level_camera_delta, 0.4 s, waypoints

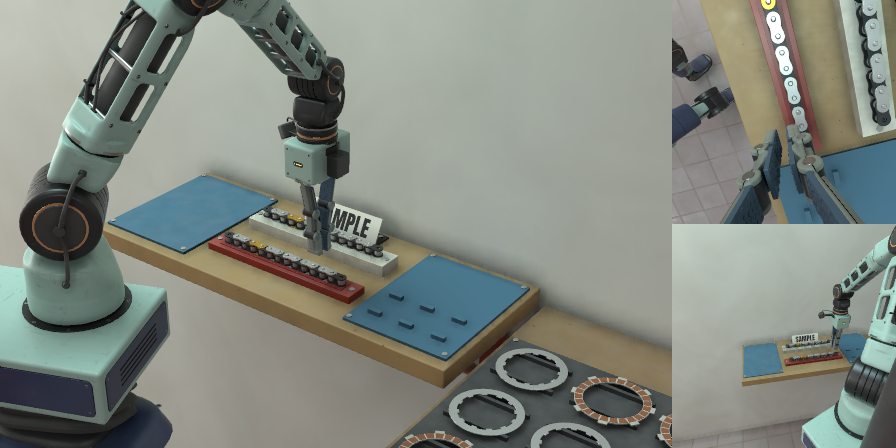R -30 865 1591, 1 100 0, 61 -1 79, 9. Base. Camera 1846, 0 47 89, 100 0 0

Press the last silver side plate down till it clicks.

R472457464500500500550 B500500500
